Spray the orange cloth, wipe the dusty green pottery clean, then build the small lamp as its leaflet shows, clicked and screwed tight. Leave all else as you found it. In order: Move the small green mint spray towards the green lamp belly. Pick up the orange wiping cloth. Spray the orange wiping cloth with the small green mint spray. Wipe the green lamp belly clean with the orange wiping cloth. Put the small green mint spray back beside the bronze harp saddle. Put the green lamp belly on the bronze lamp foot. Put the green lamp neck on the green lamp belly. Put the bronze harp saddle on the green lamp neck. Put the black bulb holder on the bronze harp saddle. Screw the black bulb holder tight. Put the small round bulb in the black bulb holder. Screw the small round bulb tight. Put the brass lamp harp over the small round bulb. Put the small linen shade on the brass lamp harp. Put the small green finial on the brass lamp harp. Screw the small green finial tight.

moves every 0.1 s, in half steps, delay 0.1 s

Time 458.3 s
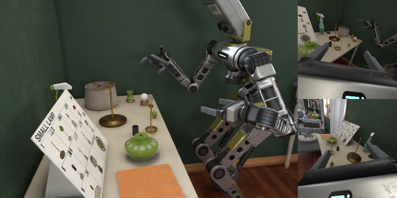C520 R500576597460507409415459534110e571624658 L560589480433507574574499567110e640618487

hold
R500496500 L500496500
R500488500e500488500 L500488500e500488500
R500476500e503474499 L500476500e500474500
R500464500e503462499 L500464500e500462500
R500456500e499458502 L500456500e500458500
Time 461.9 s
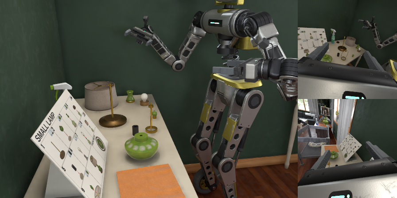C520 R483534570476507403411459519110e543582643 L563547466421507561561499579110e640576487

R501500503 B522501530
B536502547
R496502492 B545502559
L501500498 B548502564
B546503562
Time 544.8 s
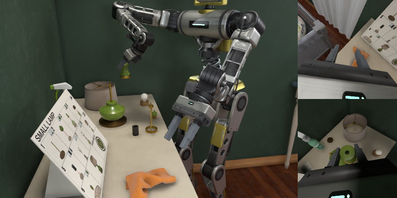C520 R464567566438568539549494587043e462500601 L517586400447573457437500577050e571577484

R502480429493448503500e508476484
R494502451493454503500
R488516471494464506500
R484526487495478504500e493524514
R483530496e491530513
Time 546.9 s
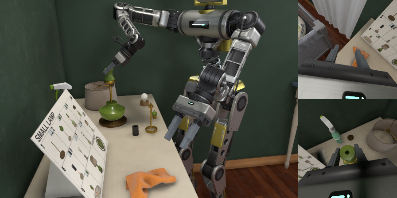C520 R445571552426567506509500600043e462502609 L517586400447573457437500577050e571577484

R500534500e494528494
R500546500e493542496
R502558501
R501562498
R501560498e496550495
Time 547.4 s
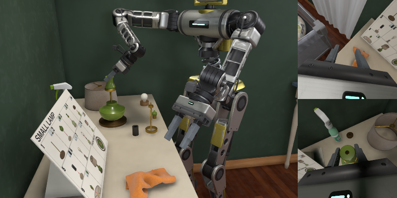C520 R445583553426567506509500600043e460510606 L517586400447573457437500577050e571577484

R502554501e500550500
R502546501
R501532498
R502520501
R500508500
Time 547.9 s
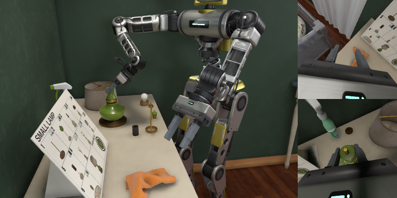C520 R445597552426567506509500600043e460521604 L517586400447573457437500577050e571576484

R500502500
hold
hold
R500502500500500500529
hold
hold
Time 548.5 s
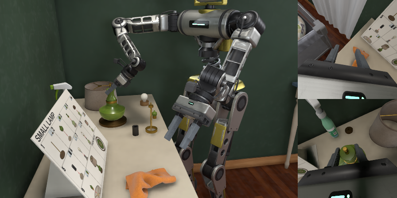C520 R445598552426567506509500600058e460521603 L517586400447573457437500577050e571576484

hold
R510490499
R530472498
R540458498499498497513
R537450498501494496500
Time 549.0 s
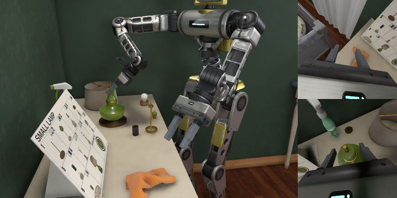C520 R448595552426567506509500600072e460521603 L517586400447573457437500577050e571576484

R500456507501490491500
R443474517502486487500
R402494524502484487500
R391512526501486488500e519502580
R392528522501488491500
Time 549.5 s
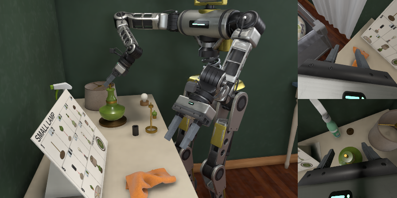C520 R441586555432573500498499600085e462513617 L517586400447573457437500577050e571576484

R394542518500490493500
R399552514500490493500
R405562513500490493500
R412574509500492493500
R419582506500492493500
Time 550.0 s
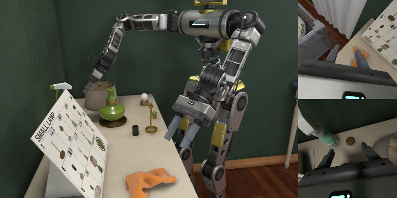C520 R412598560438578494488499599085e463517622 L517586400447573457437500577050e571577484

R430584501499492494500
R442584500499494494500e497556450
R461574498499496494500
R482556498
R497534498
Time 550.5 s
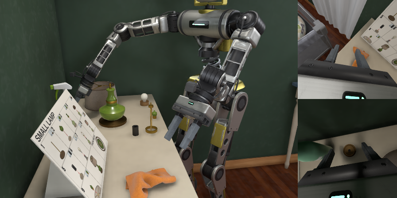C520 R394620560444582490483500598085e462530609 L517586400447573457437500577050e571577484

R501516498
R500506500
hold
hold
R501500498
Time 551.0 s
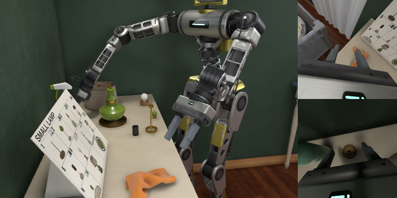C520 R394624560444582490482500598085e462533607 L517586400447573457437500577050e571577484

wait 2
R500522500
R501544498
R501552498
R500548500499498502500
R500538500
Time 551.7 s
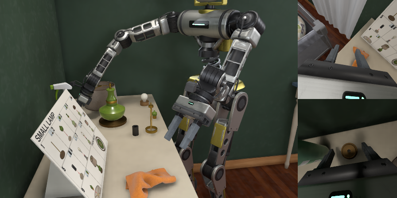C520 R394632560444582490482500598085e463538603 L517586400447573457437500577050e571577484

R500526500
R500512500
hold
R500500500
R500500500502500501461
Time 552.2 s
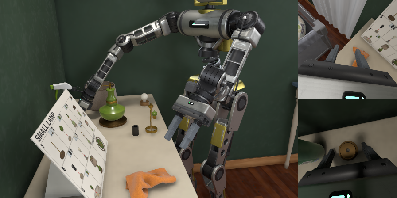C520 R394638560443582489481500598085e465543600 L517586400447573457437500577050e571577484

hold
hold
hold
hold
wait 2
R500474500
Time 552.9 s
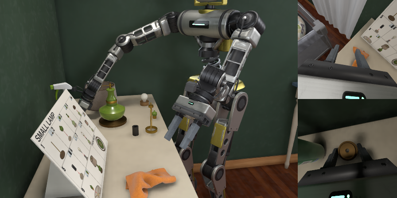C520 R394638560443582489481500598059e465543600 L517586400447573457437500577050e571577484

R504448501
R516424498499502497500
R531414497501504496500
R542408494501506496500e493430550
R549408494501506496500
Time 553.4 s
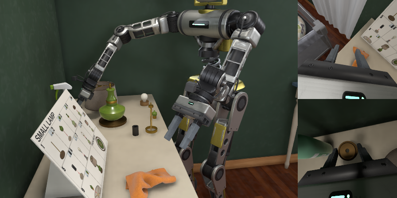C520 R399621559444583491483500599059e462532609 L517586400447573457437500577050e571577484

R555410493502504494500
R559414494502504494500
R563416492502506497500
R566418491502508497500
R572422490501508496500
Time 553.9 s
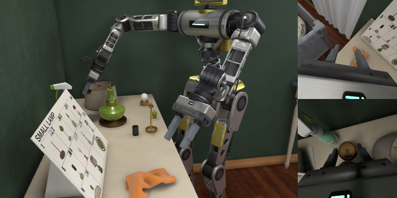C520 R415597558447584494488499599059e463518622 L517586400447573457437500577050e571577484

R577428489501506496500
R583434488502506497500e503470502
R585440487502508497500
R591448486501510498500
R595456484502510501500
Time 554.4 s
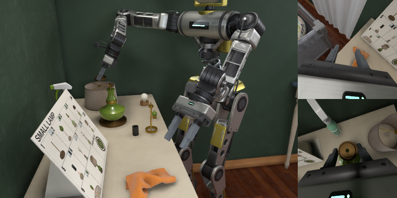C520 R437578555449586498495499600059e464511625 L517586400447573457437500577050e571577484

R598472483501512503500
R595488484499512504500
R571516487500514507500
R540538491499514509500
R511540495
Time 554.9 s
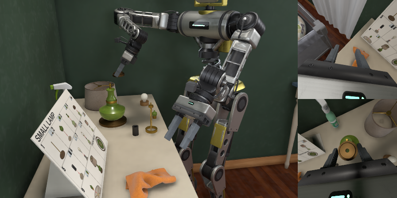C520 R460576551444583504506499600059e461508614 L517586400447573457437500577050e571577484

R493530500499502502500
R492518502
R497508501
hold
hold
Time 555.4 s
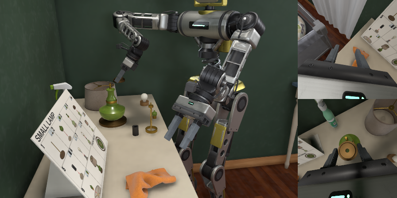C520 R459581551443582505509500600059e461512610 L517586400447573457437500577050e571577484

hold
R483500501
R464500503
R456500504
R456500504
R466500504
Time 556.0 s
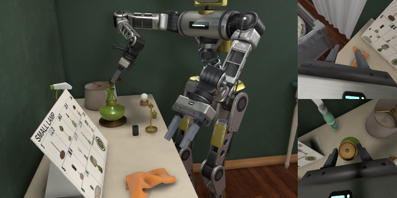C520 R453582552443582505509500600059e461512613 L517586400447573457437500577050e571577484

R476500503
R487502501
R496506499
R500512500
R502514501
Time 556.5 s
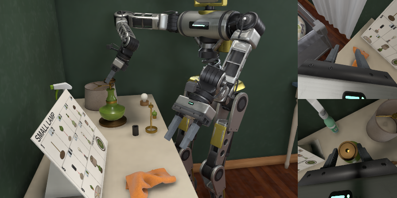C520 R447582552443582505509500600059e461512615 L517586400447573457437500577050e571577484

R502518501
R500520500
R500524500
R501526498
R501524498
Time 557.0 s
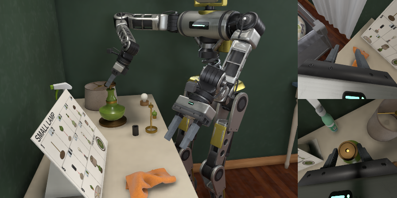C520 R447588552443582505508500600059e461515614 L517586400447573457437500577050e571577484

R500516500
hold
hold
R500500500
hold
R500500500500500500526
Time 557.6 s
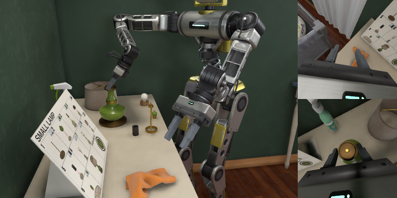C520 R447591552443582505508500600059e461517613 L517586400447573457437500577050e571577484

hold
hold
hold
R503498499
R514480500
R528460497500500500471
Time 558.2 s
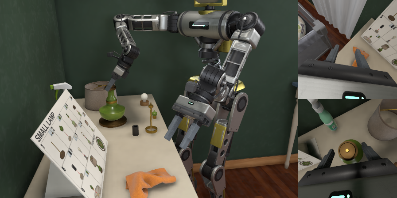C520 R447591552443582505508500600085e461517613 L517586400447573457437500577050e571577484

R537450491501496498500
R544454481503492495500e498470482
R554484455507484486500
R564518430510474478500
R565544421510470471500
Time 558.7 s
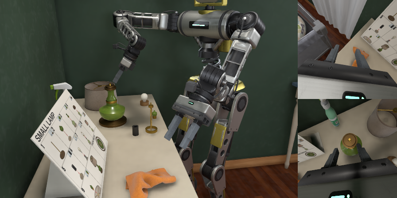C520 R458582547447585503501497600056e460511608 L517586400447573457437500577050e571577484

R559560422508472467500
R553572427504474464500
R548580431504474464500
R542588437503474463500
R535590444502476465500
